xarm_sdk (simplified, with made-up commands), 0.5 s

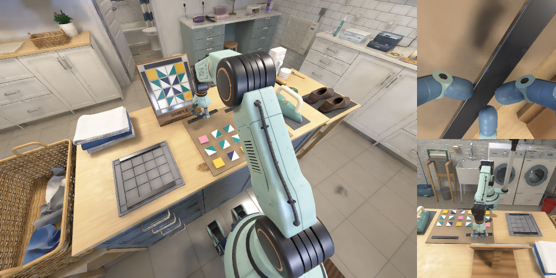R 578 -76 46, 0 0 -100, 100 6 0, 21, tips 0 -22 133, 14 10 131, -14 10 132. Base. Camera 41 174 601, 53 -29 -79, -48 -88 0
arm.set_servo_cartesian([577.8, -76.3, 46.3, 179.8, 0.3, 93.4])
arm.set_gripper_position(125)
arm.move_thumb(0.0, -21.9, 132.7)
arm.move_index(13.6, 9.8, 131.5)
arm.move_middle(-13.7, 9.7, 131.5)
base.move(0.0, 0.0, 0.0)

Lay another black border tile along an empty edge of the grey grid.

arm.set_servo_cartesian([532.6, 55.8, 69.8, 180.2, -0.1, 116.6])
arm.set_gripper_position(23)
arm.move_thumb(0.0, -13.1, 129.1)
arm.move_index(8.7, 4.7, 126.5)
arm.move_middle(-7.7, 4.7, 126.5)
